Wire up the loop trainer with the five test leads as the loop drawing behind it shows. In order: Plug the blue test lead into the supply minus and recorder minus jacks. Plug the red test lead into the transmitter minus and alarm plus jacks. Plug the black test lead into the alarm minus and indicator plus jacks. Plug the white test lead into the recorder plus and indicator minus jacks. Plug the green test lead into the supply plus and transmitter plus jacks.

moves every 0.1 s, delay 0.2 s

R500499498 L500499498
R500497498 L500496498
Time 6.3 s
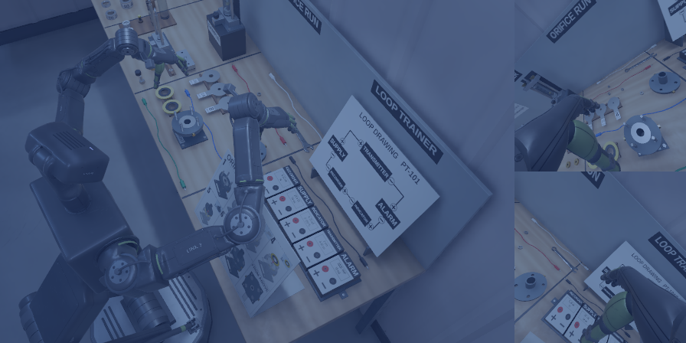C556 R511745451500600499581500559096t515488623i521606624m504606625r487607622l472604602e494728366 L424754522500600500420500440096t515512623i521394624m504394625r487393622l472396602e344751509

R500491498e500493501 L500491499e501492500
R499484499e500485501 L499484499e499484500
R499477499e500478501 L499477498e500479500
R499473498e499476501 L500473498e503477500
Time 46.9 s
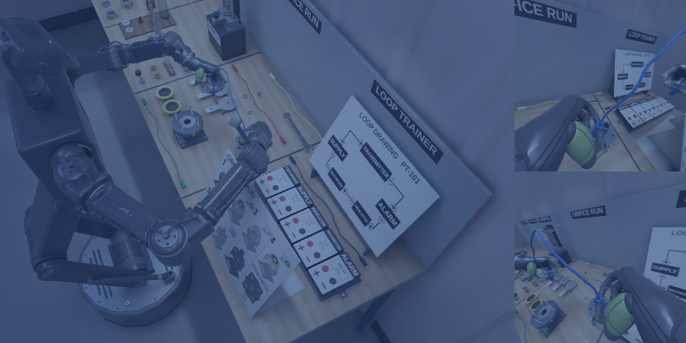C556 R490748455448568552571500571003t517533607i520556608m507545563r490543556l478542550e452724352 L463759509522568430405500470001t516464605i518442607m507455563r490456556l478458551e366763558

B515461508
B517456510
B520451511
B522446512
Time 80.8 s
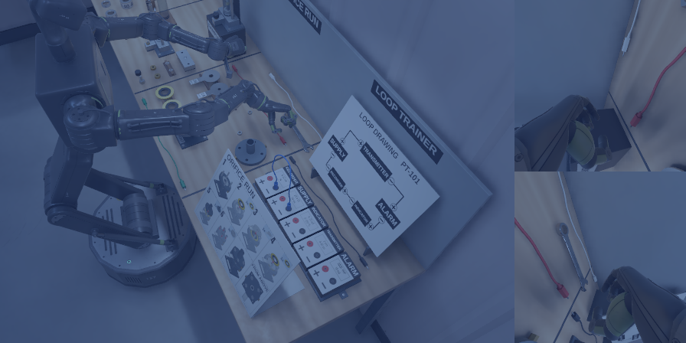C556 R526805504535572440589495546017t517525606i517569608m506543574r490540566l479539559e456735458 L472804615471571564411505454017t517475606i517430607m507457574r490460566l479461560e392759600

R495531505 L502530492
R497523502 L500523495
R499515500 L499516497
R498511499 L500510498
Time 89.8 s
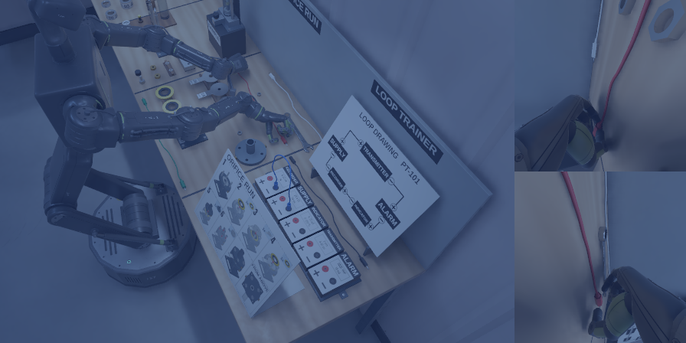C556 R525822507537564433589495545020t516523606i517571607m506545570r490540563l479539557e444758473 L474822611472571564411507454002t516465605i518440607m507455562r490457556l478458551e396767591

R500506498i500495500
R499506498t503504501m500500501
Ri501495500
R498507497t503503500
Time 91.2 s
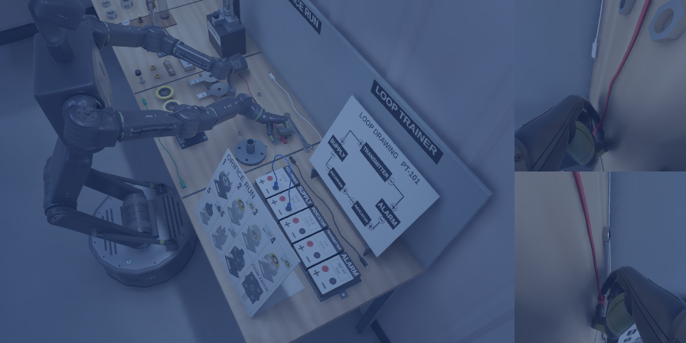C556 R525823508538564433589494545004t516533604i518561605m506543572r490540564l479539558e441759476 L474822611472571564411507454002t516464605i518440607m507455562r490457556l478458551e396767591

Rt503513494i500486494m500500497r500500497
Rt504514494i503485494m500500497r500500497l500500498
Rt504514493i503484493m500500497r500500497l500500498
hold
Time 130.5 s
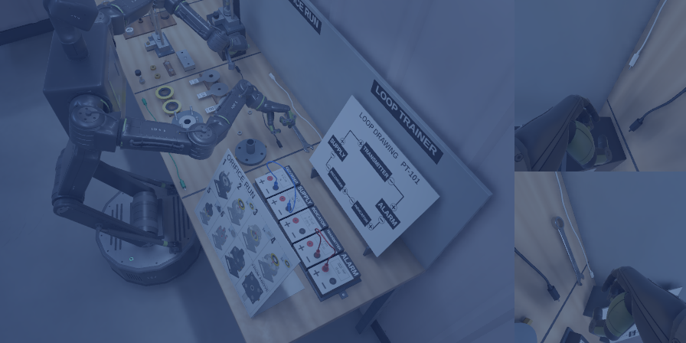C556 R525799499535572440588495546018t517524606i517569607m506544574r490540566l479539559e457748447 L475801614478582553412506453016t517475606i517433608m506456574r490460566l479461559e404733615

L498494500506499503500i500499500
hold
hold
hold
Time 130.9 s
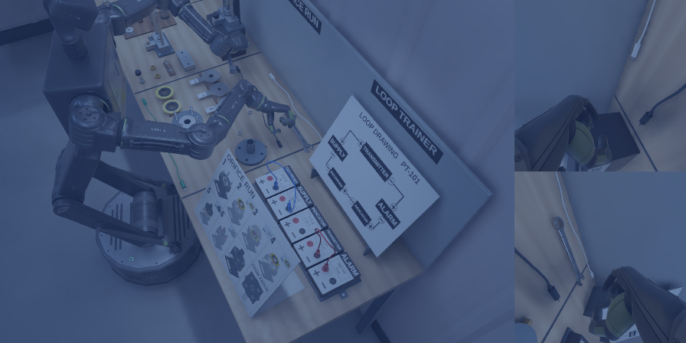C556 R525799500535572440588495546018t517524606i517569607m506544574r490540566l479539559e457748447 L475797616471572563412505454017t517475607i517431608m506456575r490460566l478461560e408733613

R498504500500501499500t500502500i500498500 L500504498500501500500
R497511501499502499500t501508498i501493498m500500498r500500498l500501498 L500511496
R494522504498504499500t500504499i500497499m500499500r500500499l500501500 L501522492500502500500
R493530505497505499500t501509497i501492497m500500498r500500498l500501498 L502530490500503500500e510513490
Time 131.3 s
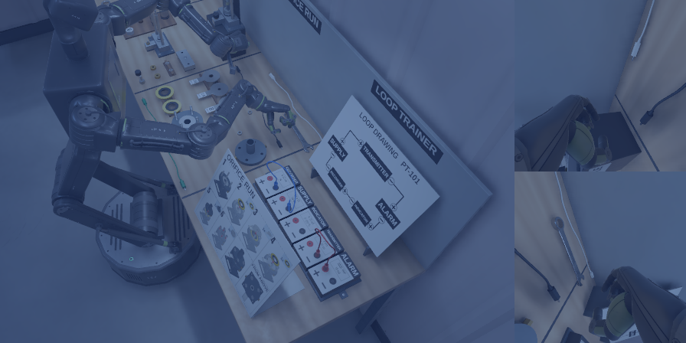C556 R525799500535572440589495546017t517525606i517569607m506544574r490540566l479539559e457749447 L475798616471571564411505454017t517475607i517431608m506456575r490460566l478461560e409733613

R492535506497505499500t500497502i499503502m500500502r500500501l500500501 L502535490500503500500e510515489
R493535505498504498500t500496502 L502535491500503499500e511518487
R495530503499502499500i499505502 L500530493
R497522501 L500522495
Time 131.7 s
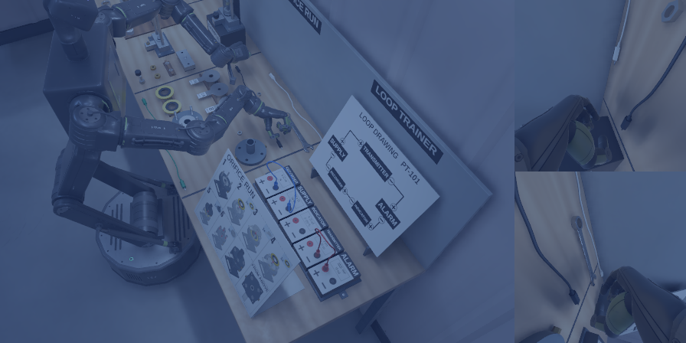C556 R523812502532569435592495540006t517532604i518563606m506544572r490540564l479540558e453755457 L476810612473571565410505457017t517475607i517431608m506456575r490460566l478461560e412739609

R498515500 L500515497
R498510499 L499509498
R499506499 L499505499
R499505499500500500500 L499504499
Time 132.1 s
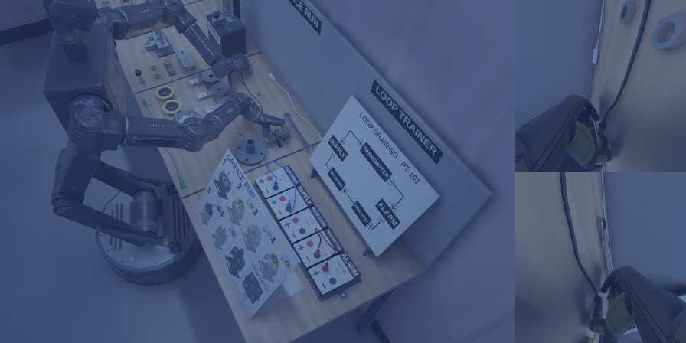C556 R521822503531568434592495538014t517527607i517568608m506544574r490540566l479539559e448760463 L477821611474571566409506458017t517475607i517431608m506456575r490460566l478461560e414745605

Rt503499501
Lt503501501
Rt504498501 L499503500t504502501
Rt504498502
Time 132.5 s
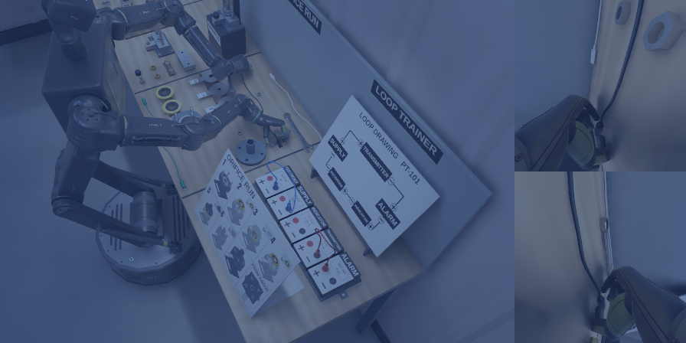C556 R521823504532568434592494538014t515527605i517568607m506544574r490540566l479539559e447761465 L477822610475571566409506458016t515474606i517431608m506456575r490460566l478461560e415746605

Rt504503501i501495500 Lt504496501i501505500
R499506498t503504501 L499504500500500501500t503496501
L499506500
Ri501495500 Li501505500
hold
Rt502503500 Lt503497500i501505500
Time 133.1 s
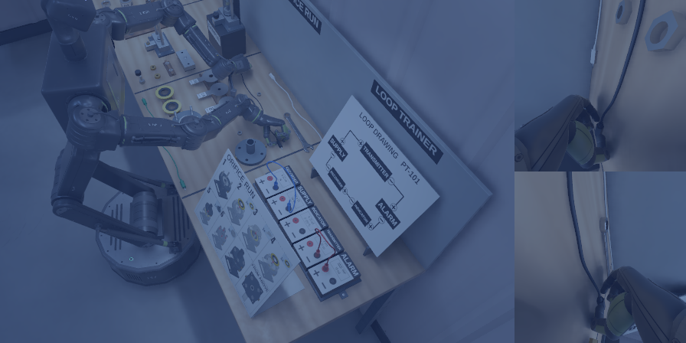C556 R522823504532568434592494538012t515529606i517566608m506544574r490540566l479539559e447761465 L477822611474571565409506458013t515473606i517434607m506456575r490460566l478461560e415746604

R498507498t502498500i501495500 Lt502502500
hold
Rt502497501i501495500 Lt502503501i500505501
Rt502502500i500497499m500500499 Lt502498500i500502499m500500499
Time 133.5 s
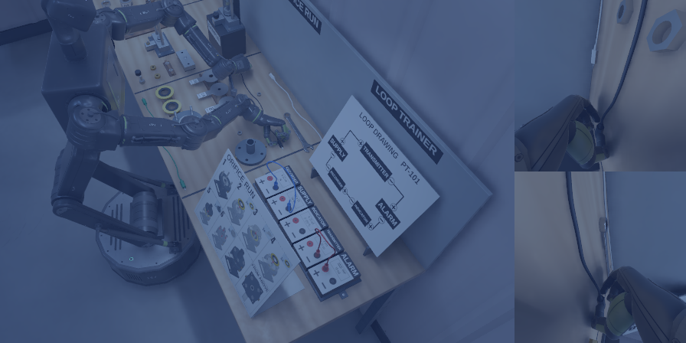C556 R522823504532568434592494538009t515530606i518564608m506544574r490540566l479539559e447761465 L477822611475571566409506458011t515471606i518435607m506456575r490460566l478461560e415746604

Rt503510497i502491496m500500497r500500498l500500498 Lt503490497i502509496m500500497r500500497l501499498
Rt504517494i503485492r500500497 Lt504483494i503515492
Rt504517493i503484492m500500497l501500497 Lt504483493i503516492m500500497r500500497l501500497
Ri503485493m500500497r500500497 Li503513495m500500497r500500497l501500497
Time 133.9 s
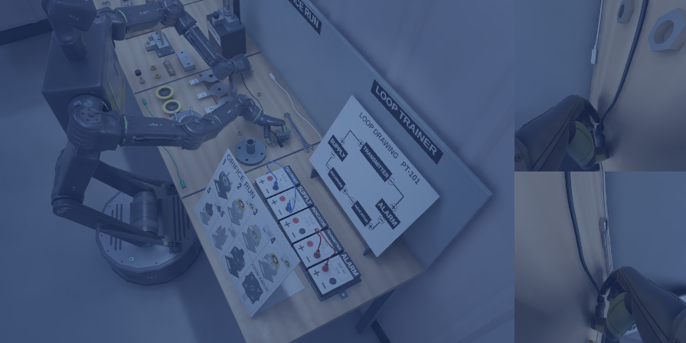C556 R522823504532568434592494538007t516531605i518562606m506544573r490540565l479539559e447761465 L477822611475571566409507458009t515470605i518437606m506456573r490460566l479461559e415746604

Rm500500497r500500497l501501498 Lt504486494m500500497r500500497
Rt503514493i502485493m500500497l500500498 Lt503486493i500514494m500500497r500500497l500500498
Rt504514492m500500497r500500497l500500498 Lt503486493m500500497r500500497l500500498
Rt504515492i503483492m500500497l500500498
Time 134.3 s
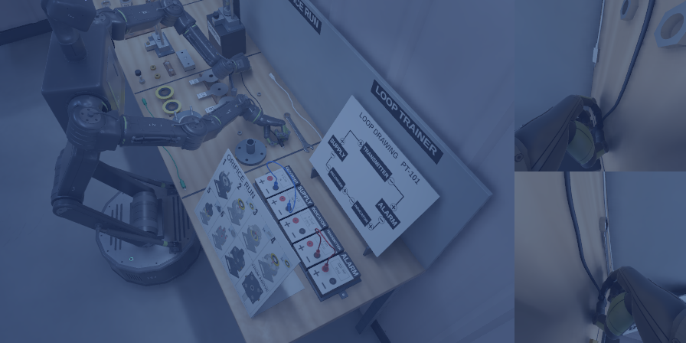C556 R522823504532568434592494538002t516535605i518560606m506544569r490540561l479540556e447761466 L477821612475571566410508457000t517464604i525443605m506456569r490460562l479460556e415745605

Li498513493m500500497r500499497l500499498
Rm500500497r500501498l500501498
L496507499t502490496i499511495l500500499
L497502501t500497499i501504499m500500501r500501501l500501501
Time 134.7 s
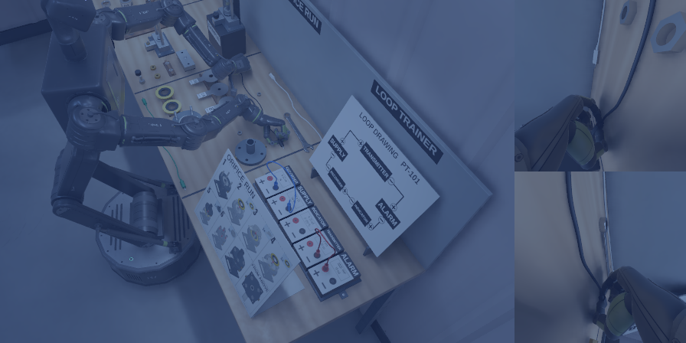C556 R522823504532568434592494538002t516536605i519560606m507544566r490540559l479540553e447761466 L477822611476572565410508458000t517464604i522442605m506456566r490460559l479460553e415746605

Rt503516491i502483491m500501499r499501499l500501499 L498499502t500501500i503500500m500500502
L498498502t499503500i503497500
Lt499506500i501495500r500500501
Rr500501499 L499498500t500510501i500488502m500500504r500500503l501500502
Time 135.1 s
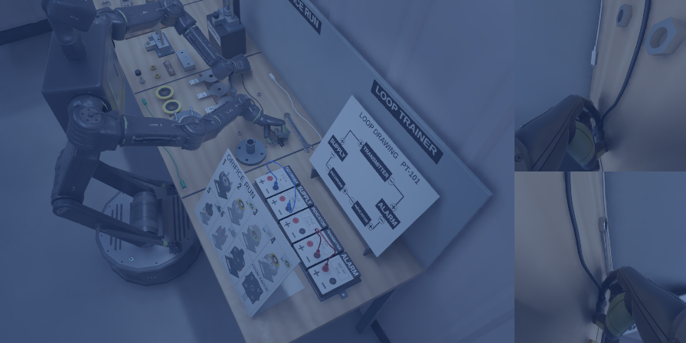C556 R522823504532568434592494538002t516535605i519559606m507544563r490541557l478541552e447761465 L477822610475571565409506459001t517465605i521441606m506456566r490460558l478460553e415746605

L499496499t500510502i497487502m500500505r500500504
L500493499503500501500t501505501i495488502m500500506r500501503l500500502
L500493499505500502500i497498501r500500502l500500502
L500499499i498502500r500500502
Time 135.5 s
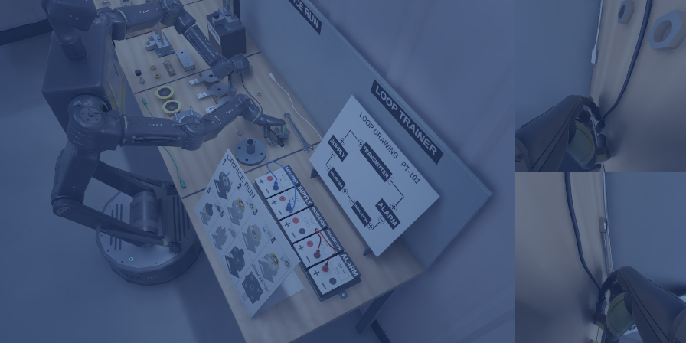C556 R522823504532568434592494538002t516535605i519559607m507545563r490542556l478542551e447761465 L477821611474571565409505458016t516475606i521431607m506457570r491460561l479461555e415745605

L500505499m500500501l500500502
L500508499i499502500r500500502l500500502
L500507499m500500501
Ll500500502
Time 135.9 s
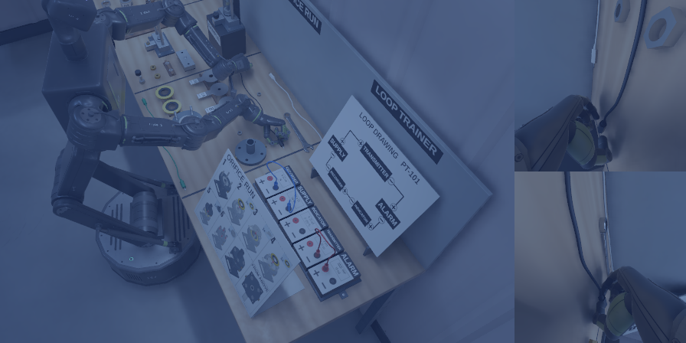C556 R522823504532568434592494538002t516535605i519559607m507545563r490543556l478542551e447761465 L477821611473568568409505459019t517476606i517429607m506457573r491461564l479461557e416746604

Lt502500501i500501500r499499501
L499503500t503496501i501505500
hold
L499504500i501505500
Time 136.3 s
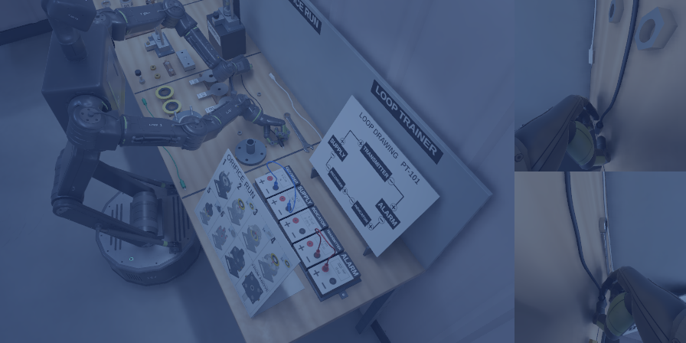C556 R522823504532568434592494538002t516535605i519560607m507545563r490543556l478542551e447761465 L477822611473568568409506459018t515476605i517430608m506457574r490460566l478461560e416747603

Li501505500
Li501505500
Lt502502500
Li501505500
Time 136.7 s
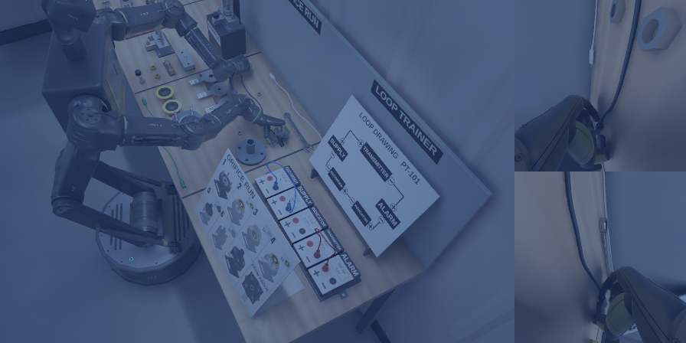C556 R522823504532568434592494538002t516535605i519560607m507545563r490543556l478542551e447761465 L477822611473568568409506459013t515473606i517434608m506457574r490460566l478461560e416747603

Li501505500
Li501505500
Lt502497500i501504499l501500499
Lt503490497i502510495m500500497r500500498l501500498
Lt503483494i503516491r500500497l501500497
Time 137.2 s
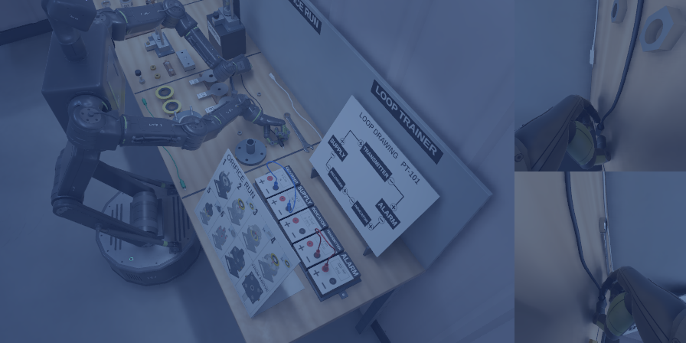C556 R522823504532568434592494538002t516535605i519560607m507545563r490543556l478542551e447761465 L478822611474568568409507459014t515475606i518437608m506457574r490460566l478461560e416747603

Lt503483493i503516491m500500497
Lt503485495i502513494m500500497r500500497l501500497
Lm500500497r500500497
L498504499500500501500t503485493i502515493m500500497l500500498
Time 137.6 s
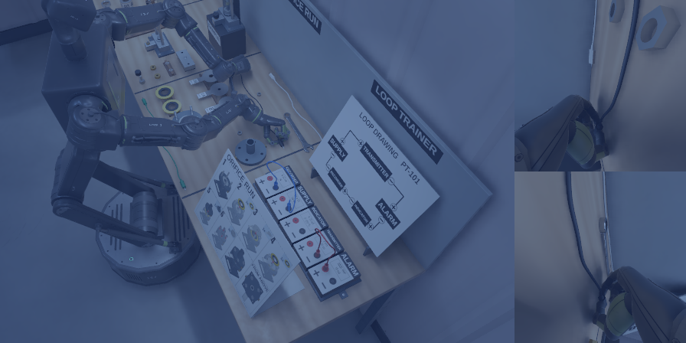C556 R522823504532568434592494538002t516535605i519560607m507545563r490543556l478542551e447761465 L477822611473568568409506459004t516468604i519442605m506457571r490460563l479461557e416747603

Lt503484491i501515492m500500497r500500497l500500498
hold
Li503517491m500500497r500499497l500499498
hold
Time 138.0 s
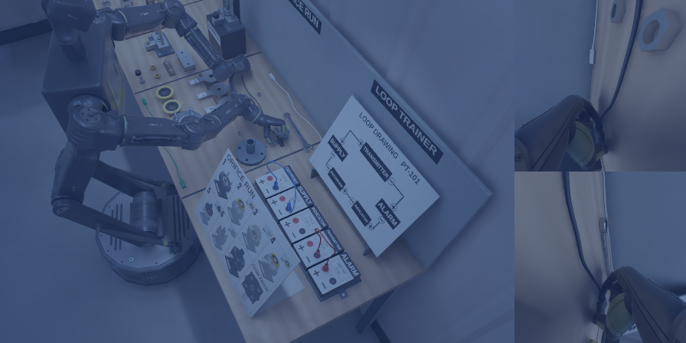C556 R522823504532568434592494538002t516535605i519560607m507545563r490543556l478542551e447761465 L477822611473568568409506458002t515466606i519442607m507456567r490460560l479460554e416747603

hold
Lt504484490m500499498r500499499l500499498
hold
hold
Lm500499499r500499499
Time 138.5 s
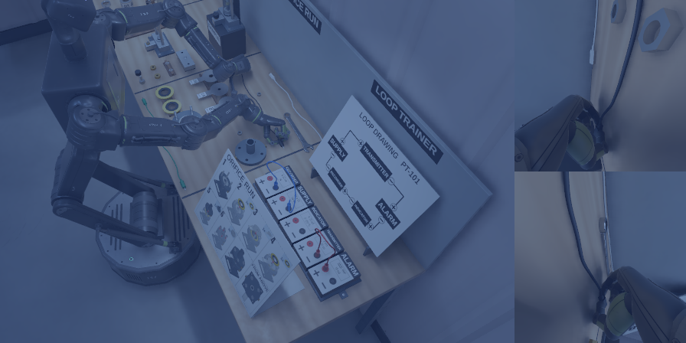C556 R522823504532568434592494538002t516535605i519560607m507545563r490543556l478542551e447761465 L477822611473568568409506458002t516466606i519442607m507456564r490459557l478459552e416747603

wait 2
R498503498 L498502499
R499499498500500500500 L498498499500500500500
R499496498 L499495499
R499493498 L499493499
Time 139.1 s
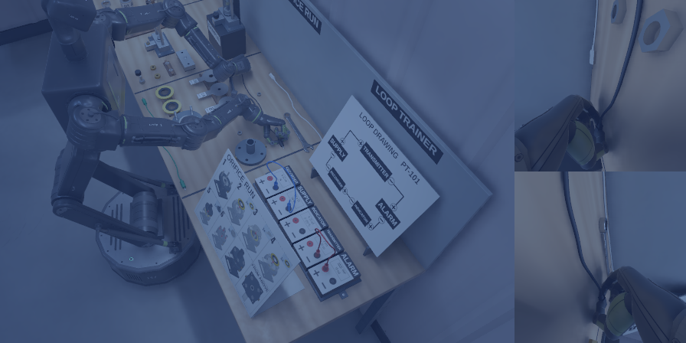C556 R522823504532568434592494538002t516535606i519559607m507545563r490543556l478542551e447761465 L477822611473568568409506459003t516466606i519443607m506455563r490458556l478459551e416747603

R499489498t503515491i503485491 L498490498t502487492i502514491r499499499l500499500
R497486499t502510494i502489494m500501499r500501499l500500499 L497487498t501492495i501509495m500500499l500499499e501491502
R495481500t501507496i502492496 L498481497t501494495i501508495
R495474500 L498475495499500500500
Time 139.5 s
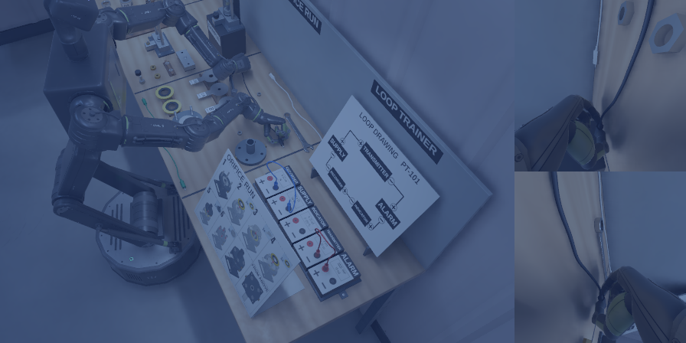C556 R522820504532568434592494538002t517535606i518559607m507545563r490543556l478542551e449760463 L477819611473568568409506459003t517466607i520443608m506455563r490457556l478458551e415745604

R495465501502500501500i500493496e511483487 L497470490497501499500l501500500
R495457501504499502500e514479484 L497467485494501499500
R494451501506499503500i501492496m500499500l500500501e513478482 L496468480490502498500
R494448501508499505500t501510494i502490494e511477482 L496470476486503497500t500493496i501509495m500500501
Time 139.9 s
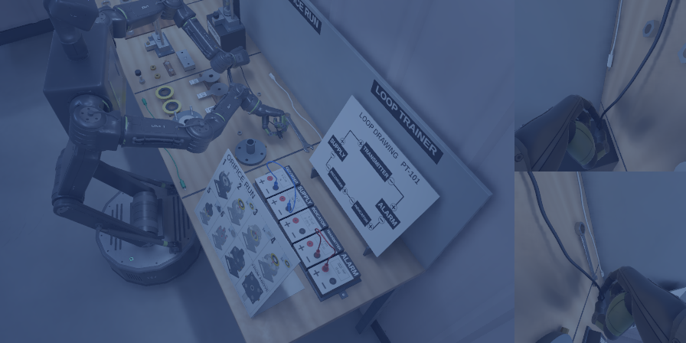C556 R520808505532570436592494539003t517534606i519558607m506546562r490543555l478542550e452755458 L476808607475571566409506459003t518466606i519443608m506455562r489457555l478458550e414740607

R494446501509499506500t501512493i502489493e510476484 L496472473484503497500t500494496
R494447500510499506500t501514492i502487492e508477484 L496474472483503497500
R495451497511499506500t501516491i503486491l501500500 L495474472482504497500
R496457494512498507500t501511494i501489494 L496473472482504497500
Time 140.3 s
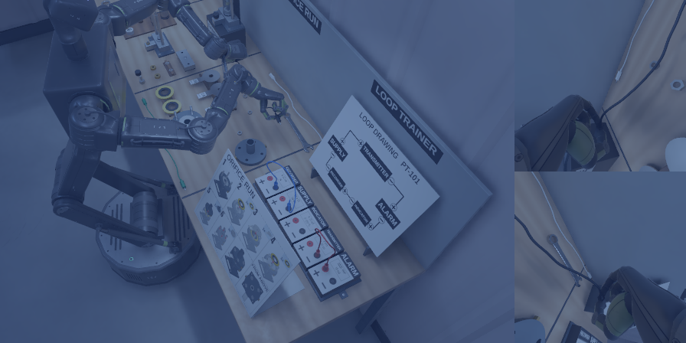C556 R518786506528579445592495540003t517534606i518558607m507545562r490543555l478542551e458745450 L475797596481584551407502463003t518466606i518443608m506455562r489457555l478458550e409733612

R496468488513498508500t502508496i498492495 L496475471483504497500t500493495l500501501
R497476483514498508500t503506497i500493496 L496474471483503497500t500494496
R498483478515498508500 L496474471482503497500
R498488476516498509500 L498476470482504497500e492493505
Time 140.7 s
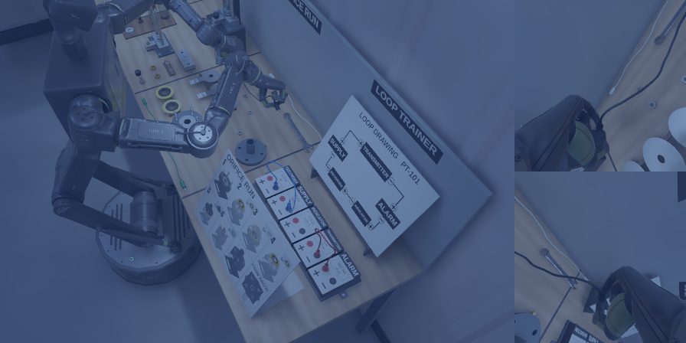C556 R516770503520590461591498542002t517535605i518558607m507545562r490543555l478542551e460739441 L474787583488595528405497469003t518466606i518443608m506455563r489457556l478458551e404729616

R497490475516498509500t500506497 L500478468482504497500e497493502
R498489476516497509500 L503479465482504497500
R498491475516497510500t500507496i502492495 L506480463482503497500
R498488475516498509500t500506497i501493496 L508480461483503496500
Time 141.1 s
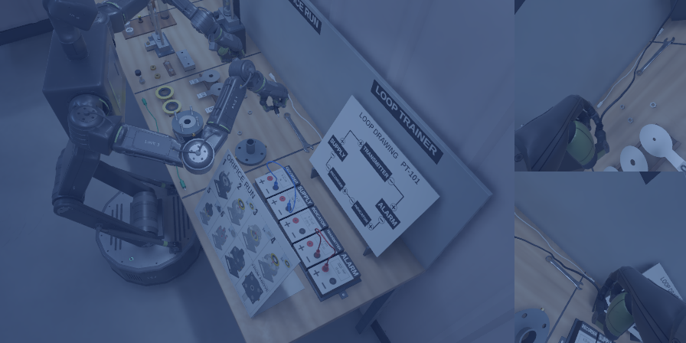C556 R515766494508598484590500545002t517535605i518558607m507545562r490543555l478542551e458740426 L475777569494600502403494475003t518467606i518443608m506455563r489457556l478458551e401726618

R498490476516498509500e490503473 L509483461483504496500
R498490476516498509500i501493496 L509483461482504497500
R498490476516498509500 L509483461482504497500t499494496
R497491476516497509500 L508483460482504496500
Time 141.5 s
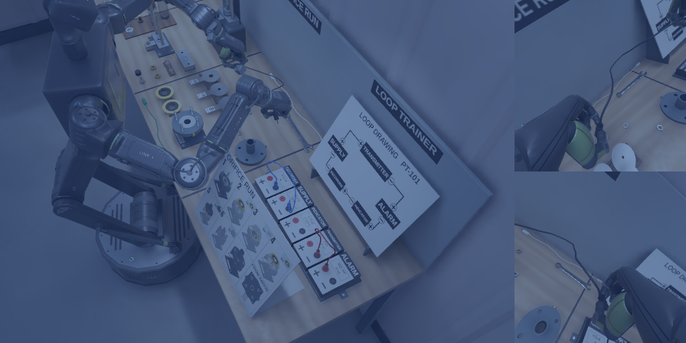C556 R514761485494600508588502548002t517535605i518558607m507545562r490543555l478542551e454742413 L479769552499597477402494482003t518467606i518443608m506455563r489457556l478458551e404727616

R498490476516497509500 L508483460482503496500e512504492
R498491476516498509500 L509483461482503497500
R497492476516498509500 L509483461482504497500
R497490476516497509500 L509483461482504496500
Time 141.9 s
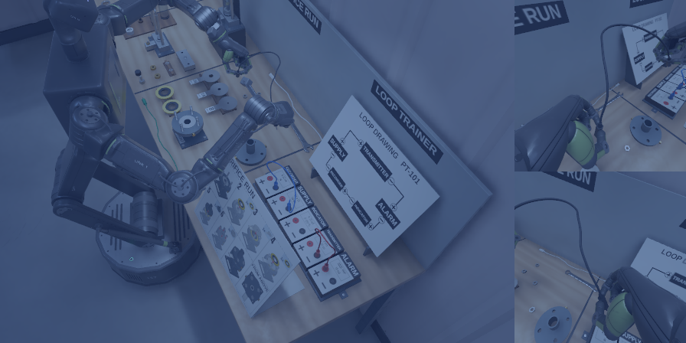C556 R513758476480593530586502552002t517535605i518558607m507545562r490543555l478542551e450745404 L484762534502588452401496488003t517466606i518443608m506455563r489457556l478458551e409729613

R498492477515497509500 L508485465484503496500t499493495i502510494
R498492478515498509500 L506487470487502497500
R497492480514498508500 L504491479490502498500t499494496i502509495
R497493483512498507500 L502494487494501499500
